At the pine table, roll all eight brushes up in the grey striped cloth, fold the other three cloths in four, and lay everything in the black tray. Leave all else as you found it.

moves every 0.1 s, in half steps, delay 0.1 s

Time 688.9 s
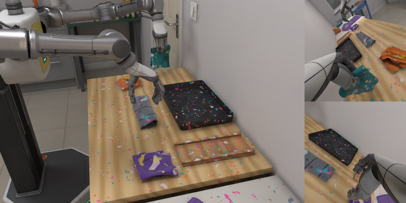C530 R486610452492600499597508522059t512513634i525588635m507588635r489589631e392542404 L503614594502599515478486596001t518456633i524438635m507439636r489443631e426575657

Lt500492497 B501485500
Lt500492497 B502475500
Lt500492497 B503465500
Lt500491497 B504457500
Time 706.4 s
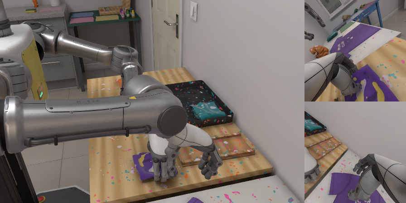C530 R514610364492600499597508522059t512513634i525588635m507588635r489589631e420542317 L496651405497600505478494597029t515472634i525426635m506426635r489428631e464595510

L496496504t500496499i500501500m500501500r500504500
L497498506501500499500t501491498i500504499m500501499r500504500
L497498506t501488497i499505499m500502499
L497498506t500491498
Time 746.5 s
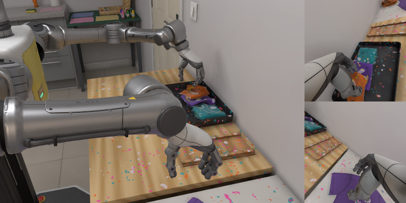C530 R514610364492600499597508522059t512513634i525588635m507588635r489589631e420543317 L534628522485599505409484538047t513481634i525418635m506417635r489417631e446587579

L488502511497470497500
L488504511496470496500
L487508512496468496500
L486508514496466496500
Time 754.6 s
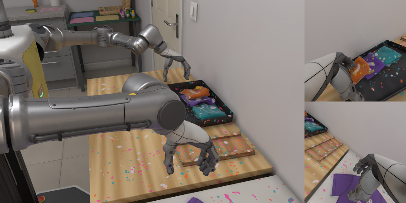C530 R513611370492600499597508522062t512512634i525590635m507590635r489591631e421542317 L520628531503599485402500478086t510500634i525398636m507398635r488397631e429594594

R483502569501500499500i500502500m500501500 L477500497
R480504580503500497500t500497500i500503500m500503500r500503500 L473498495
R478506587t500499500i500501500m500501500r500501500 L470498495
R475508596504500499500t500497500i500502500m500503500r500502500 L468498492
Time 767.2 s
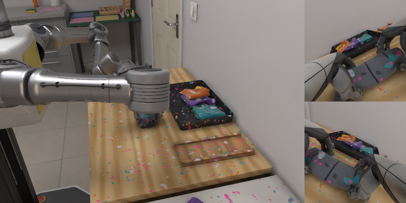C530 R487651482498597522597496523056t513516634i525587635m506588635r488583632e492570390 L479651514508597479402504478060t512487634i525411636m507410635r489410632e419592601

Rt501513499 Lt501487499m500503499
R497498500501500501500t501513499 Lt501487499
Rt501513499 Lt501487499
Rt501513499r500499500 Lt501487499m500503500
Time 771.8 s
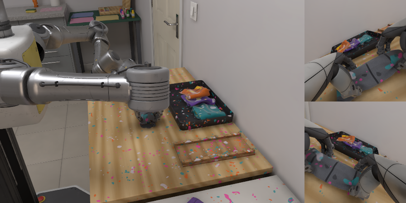C530 R486649482497597522597497522045t514524634i525583635m507586635r488581632e492569389 L479649514508597478402503478050t514480634i525416635m507412635r489411631e419590602

R499496499t500509498m500494499r500497500 L499496499t500490498i500507499m500505499
R499496499t500510498i500493499r500497500 L499496499t501489498i499507499m500505499
R499494499500500503500t500510499 L499496499t501489498r500502500
Rt500510499m500495499 L499496499500500503500t501489499
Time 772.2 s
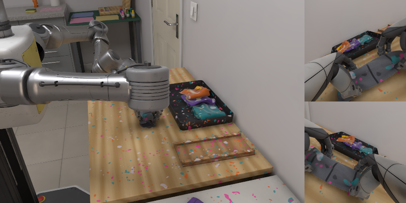C530 R486648482497597522597498522040t514525634i525578635m507583635r488577632e492568389 L479648514508597478402503478046t514479634i524421635m507414635r489413632e419589602

R499496499t500509499m500495500r500499500 L501496499t501489499i500504500m500505500
Rt500504499i500499500r500498500 L501498499t501489499i500504500r500502500
Rt500505499i500498500r500497500 Lt501490498i500504500m500505500
Rt500504499m500496499 Lt500490498i500504499m499505499r500502500
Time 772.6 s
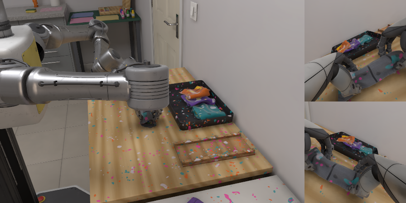C530 R486647482496597522597498522034t515528634i525576634m507580635r488576632e492567389 L479647514506597478402502478038t514475634i524424635m507417635r489415632e419588602

Rt500505499 Lt500490498i500504499m499505499r500502500
Rt500507499i499498500m500496499 Lt500490498
Rt500508499i499498500m499496500 Lt500490498r500502500
Rt500509498i500497500m499495500r500498500 Lt500490498
Rt500509498 Lt500490498m500505500r500502500
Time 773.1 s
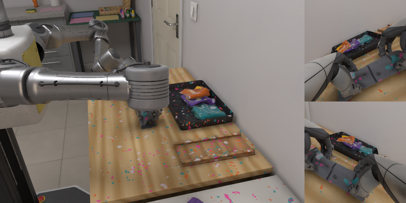C530 R486647482496597522597498523032t515528634i524573634m507580635r488575632e492567389 L479647514507597478402502478037t514474634i525425635m506417635r489417632e419588602

Rt500510498i500498500m500494499r500497499 Lt500490498
R501502499500502500500t501510498i500498500 L499502499t500490498i500503500
Rt500509498m500494499r500497499 Lt501490498m500505499r500502499
R499502499t500509498 Lt501490498
Rt501510498i500498500m500494499 Lt501489498i499503499
Rt501510498r500496500 Lt501489498m500505499r500501500
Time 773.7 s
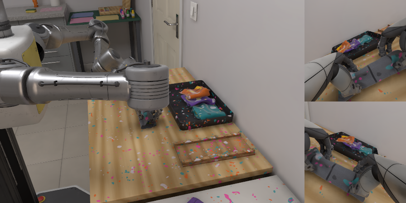C530 R486647482497597522598498522029t515529634i525571635m507579636r488574632e492567389 L479647514507597478402502478036t514475634i525426635m507418635r489418631e419588602

Rt501510498m500493499 Lt501489498
Rt501511498 Lt501489498
Lt501489498
Lt501489498i500503500
Rt501512497i500498499m499493498r501496499 Lt501489498
Lt501489498
Lt501489498m500506499
Lt501489498
Lt501489498
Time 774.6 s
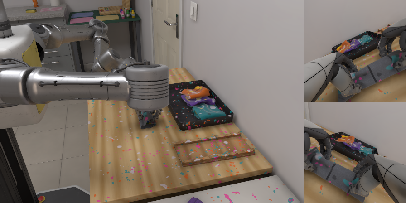C530 R486647482497597522598498522028t515529634i525569634m506578636r489573632e492567389 L479647514507597478402502478035t514474634i525427635m507418635r489418631e419588602

Lt501489498
Lt501489498i500503499
Lt501489498
Lt501489498
Lt501489498
Lt501489498
Lt501489498
Lt501489498
Lt501489498
Lt501489498
Lt501489498
Lt501489498
Lt501489498
Lt501489498
Lt501489498
Lt501489498
Lt501489498
Lt501489498
Lt501489498
Lt501489498
Lt501489498
Lt501489498
Lt501489498
Lt501489498
Lt501489498
Lt501489498
Lt501489498
Lt501489498
Lt501489498
Lt501489498
Lt501489498
Lt501489498
Lt501489498
Lt501489498
Lt501489498
Lt501489498
Lt501489497
Lt501489497
Lt501489498
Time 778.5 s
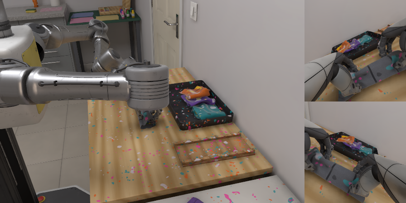C530 R486647482497597522598498522028t515529634i525569634m506578636r489573632e492567389 L479647514507597478402502478034t515474634i525428634m507418635r489418631e419588602

Lt501489498
Lt501489498m499506499
Lt501489498
Lt501489498
Lt501489498
Lt501489498
Lt501489498
Lt501489498
Lt501489498
Lt501489498
Lt501489498
Lt501489498
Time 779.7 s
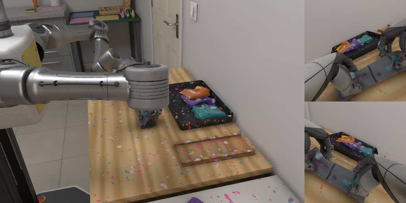C530 R486647482497597522598498522028t515529634i525569634m506578636r489573632e492567389 L479647514507597478402502478034t515473634i525428634m507418635r489418631e419588602

Rt501512497 Lt501489498i500502500
Rt501509498i500501500m500494499r500498499 Lt500492498i500501500
R499500499t500504499i500502501r500500499 L497502500t500497499i500498501m500506500r500503500
Rt499496500i500508501m500499499r500505499 Lt499505500i500492501m500502500r500501500
R499498499t500497500i500505501m500496499r500502500 L497500500501500501500t499503500i500494501m500505500r500504500
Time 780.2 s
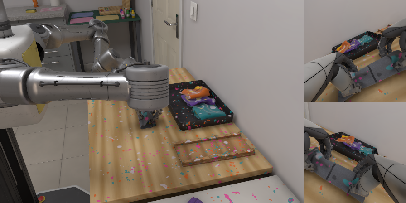C530 R486647482497597522598498522029t515529634i525570635m506578636r489573631e492567389 L479647514507597478402502478035t515474634i525428635m507419636r489419631e419588602

R499498499497500500500t499495500i500506500m500500499r500505500 Lt499505500i500492500m499500500r500499500
R499496499i500501500m500499500r500501500 L499496499t500502500i500498500m500501500r500501500
R499496499t499494500i500504500m500503500r500504500 Lt499505500i500496500m500497500r500497500
Rt500499500i500501500m500501500r500501500 L497496500501500499500t500501500i500499500m500499500r500499500
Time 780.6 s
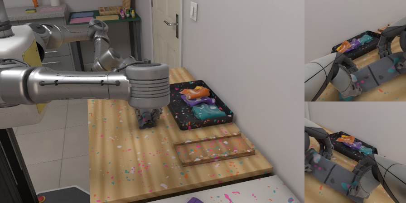C530 R487647482497598521598498522037t514523634i525576635m506577635r489577631e492567390 L479647514506598479402501478043t514479634i525420635m506420636r489420631e420588602

R499496499t500497500i500505500m500504500r500504500 L497496500t500503500i500496500m500496500r500496500
R500496497t500501500i500501500m500501500r500501500 L499496499503500500500t500499500i500499500m500499500r500499500
R500498497499500499500t499497500i500505500m500504500r500504500 L500496500t500503500i500496500m500496500r500496500
R497500497496502498500t500499500i500501500m500501500r500501500 L499500501503500500500t500501500i500500501m500499500r500499500
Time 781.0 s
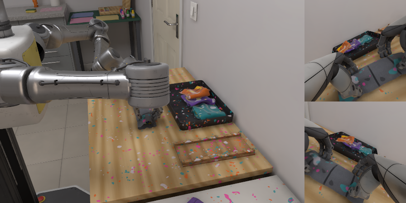C530 R487646482497598521598498522043t514521634i525580635m506580635r489581631e492566389 L479646514506598480402502478048t513481634i525417635m507417636r489417631e420587602

Rt499496500i500504500m500504500r500504500 L499500501503500500500t499504500i500497500m500496500r500496500
R499500499497500500500t500499500i500500501m500501500r500501500 L497502500504500502500t500501500i500501500m500500499r500500501
R500500497496500498500t499496500i500503500m500504500r500504500 L497500500504500502500t499503500i500497500m500497500r500497500
R497502497t500499500i500501500m500501500r500501500 L497500500t500500499i500499500m500500499r499500500
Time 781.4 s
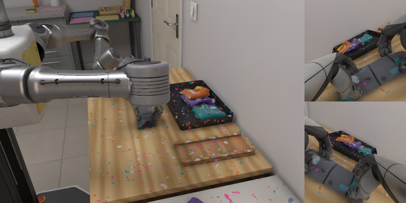C530 R487647482498598518598498521049t513518634i525583636m506583635r489584631e492566391 L479647515506598482402502478053t513484634i525415636m507415635r489414632e421587601

R496502498497500500500t499497500i500504500m500504500r500504500 L497500500503500500500t499503500i500496500m500496500r500496500
R497500497497500500500t499494500i500506500m500506500r500506500 L499502501504500502500t499506500i500494500m500494500r500494500
R499502499t499491500i500509500m500509500r500509500 L497504500t498509500i500491499m500490500r500491500
R497506497499500499500t498489500i500510500m500510500r500510500 L499506499t498511500i500489500m500489500r500489500
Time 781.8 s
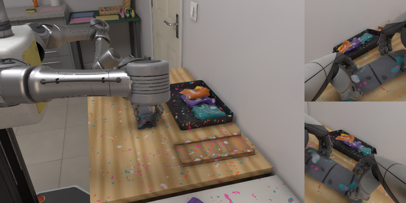C530 R487647481498599516598498521059t513514634i525588636m506589635r489589631e492566392 L479647515505599485402501478062t512488634i525410636m507410635r489409632e421587601

R497510497t498490500i500510500m500510500r500510500 L499508499
R499510499i500507500 L499508499i500495500
R499508499 L499510499
R499508499 L499510499
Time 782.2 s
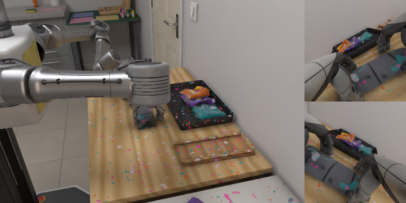C530 R487649481499599516598498521081t511503634i525600636m506600635r489600632e492567393 L479649515505599485402501478081t511498634i525400636m507400635r488400632e421588601

R499508499 L499508499
R499510499 L499508499
L499506499
hold
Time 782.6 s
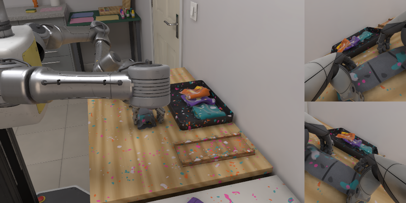C530 R487651481499599516598498521082t511502634i525600636m506600635r489600631e492569393 L479651515505599485402502478082t511498634i525400635m507400635r488400632e421590601

hold
R497502500i500498500m500498500r500499500 Lt500498500i500502500m500502501r500502500
R497502500501498501500t500502500i500499500m500499500r500497500 Lt500496500i500503500r500505500
Rt500509500i500495500m500497500r500495500 L497502500t500489501i500506501m500504501r500506500
Rt500516500i499492500m500494500r500495500 L496502498501498501500t501482500i499510501m500506500r500505500
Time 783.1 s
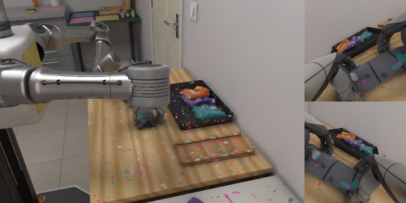C530 R487651481498599516598498522081t511502634i525599636m506600635r489599631e492569393 L479651515505599485402502478079t511496634i525402635m507401635r488403632e421590600

Rt501518500i499491500m500493500r500496500 Lt501482500i499510501m500507500r500504500
R499504499t500516499i500491500m500492500r500495500 L499502499500500500500t500485499i499508500m499507500r500503500
R500504497500500500500t500508499i500495500m500493500r500493500 Lt500491499i500506499m500507500r500506500e501496499
Rt499501499i500498499r500492500 Lt499495499m500507500r500506500
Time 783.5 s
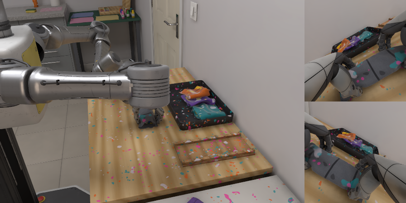C530 R486651481498599516597499522057t513517634i524588636m507594635r489592631e492569393 L479651515505599485402502478056t513482634i524412636m507407635r489408632e421590600

Rt499496500i500502500m500497501r500497500 Lt499499499i500502499m500504500r500504500
Rt498492500i500505500m500500501r500503500 Lt499505500i500498500m500499500r500499500
Rt499491500i501506500m500502500r500507500 Lt499508500i500495500m500496500r500496500
Rt499492500m499502500 L499502499t499509500i501494500r500495500
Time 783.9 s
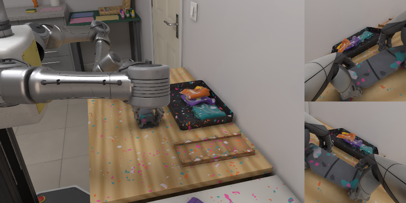C530 R487651481498599516597498522061t513514634i524590635m507592635r489590631e492569393 L479651515506599485402502478056t513484634i524412635m507410635r489410632e422589600

Rt499494500 Lt499509500m500496501
Rt499494500 Lt499508500m499497501
Rm499502501 Lm499497501
Rt500501500i500497500m500499501r500498500 Lt500499500i500502500m499500500r500501500
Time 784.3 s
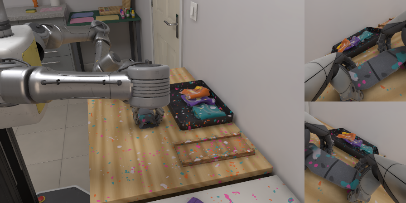C530 R486651481498599516597498522069t512508634i525593635m507593635r489594631e492569393 L479651515505599485402502478069t511493634i525407635m507408635r489406632e422589600

Rt500505500r500495500 Lt500495500m500501500r500505500
Rt501512500i499494500m500497500r500494500 Lt501487500i499506500m500503500r500507500
Rt501518499i499492500m500495500r500495500 Lt501481499i499509500m500505500
Rt501519499i499490500m499493500r500496500 Lt501481499i499509500m500506500r500504500
Rt501516498i500491500m499492500r500495500 Lt501484498i500509499m500508499r500506500
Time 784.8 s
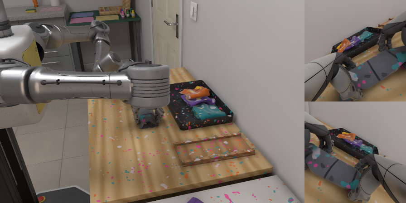C530 R486651481498599516597498522058t513516634i524587635m507592635r489588631e492569393 L479651515505599485402502478057t513485634i524413635m507410635r489412632e422589600

Rt500513498i500491499m499490500r500494500 Lt501485498i500510499m500509499r500507500
R496502498500500503500t500512498i500490499m500490500r500494500 Lt501485498i500511499r500507500
Rt500512498i499489499r500495500 Lt501484497m500507499r500506499
Rt501513497i499488498m500493499r500496500 Lt501483497i499510499m500507499r500503499
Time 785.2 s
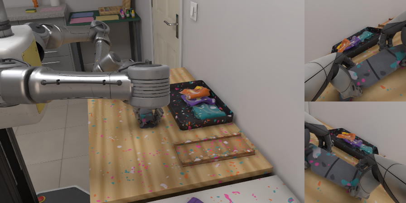C530 R487651481498599516597498522045t514523634i525585635m506585635r489582632e492568393 L479651515505599485402502478051t513482634i525415635m507414635r488415632e422589600

R497504500t501514497r500497500 Lt501483497m500507499r500504499
Rt501514497i499488498m500493499 Lt501483497r500503499
Rt501515497 L496502498500500503500t501483497
Rt501515497 Lt501482497i499510498
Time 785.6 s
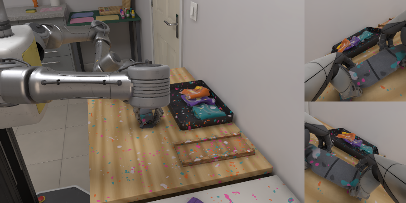C530 R487651481498599516597498522045t514523634i524583635m507583635r489578632e492569393 L479651515505599485402502478051t513483634i525416635m507415635r488416631e422589600

Rt501515497r500499500 L499502499t501482497
Rt501515497 Lt501482498i499510499
Rt501515497 Lt501482497
Rt501515497 Lt501482497m499507499
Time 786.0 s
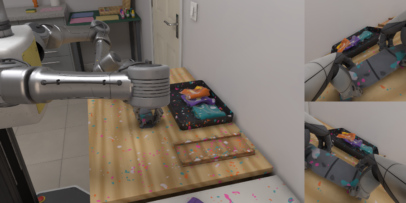C530 R487651481498599516597498522045t514523634i524583635m507583635r489577632e492569393 L479651515504599485402501478050t513483634i525417635m507415635r488417631e422589600

Rt501515497 Lt501482497i500509499
Rt501515497 Lt501482497
Rt501515497 Lt501481497
Rt501515497 Lt501481497
Rt501515497 Lt501481497
Rt501515497 Lt501481497
Rt501515497 Lt501481497
Rt501515497 Lt501481497
Rt501515497 Lt501481497
Rt501515497 Lt501481497
Rt501515497 Lt501481497
Rt501515497 Lt501481497
Rt501515497 Lt501481497
Rt501515497 Lt501481497
Rt501515497 Lt501481497
Rt501515497 Lt501481497
R496502498t501515497 Lt501481497
Rt501515497 L497500500t501481497
R499500499500500503500t501515497 Lt501481497
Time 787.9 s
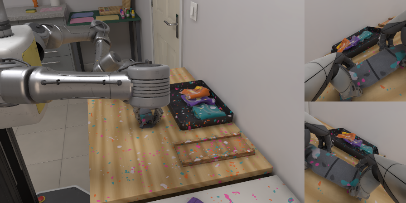C530 R486651481498599516597499522045t514523634i524583635m507583635r489577632e492568393 L479651515504599485402501478050t513483634i525418635m507415635r488417631e422589600

R499498499t501515497 L499498499t501481497
Rt501516497i500488499 L499496499t501481497
R496496498t501516497r500499500 Lt501481497
Rt501516497 L499494499t501481497
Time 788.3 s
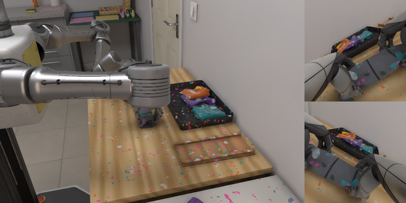C530 R486651481497599516598500522044t514522634i525583635m507583635r489577632e492568393 L479651515504599485402501478050t513483634i525418635m506415635r488417631e422589600

R499496499t501517497i499488498m499493499 L499494499t501481497
R499494499t501517497r500499500 L499494499t501481497m500508500
R499494499499500501500t501517497i499487498 L499494499t501481497m500508499
R499494499t501517496r500499500 L499494499t501481497i499509499
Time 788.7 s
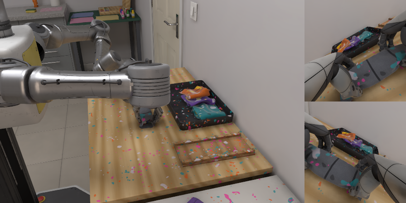C530 R486650481496599515598500522044t514522634i525583636m506582635r489576632e492567393 L479650515504599485402501478050t513483634i525418635m507416636r488417631e422588600

Rt501517496 Lt501481497
R499496499t501518496m500493499r500499500 L499496499t501481497
R499494499t501518496 L499494499t501481497
Rt501518497 L499494499499498501500t501480497
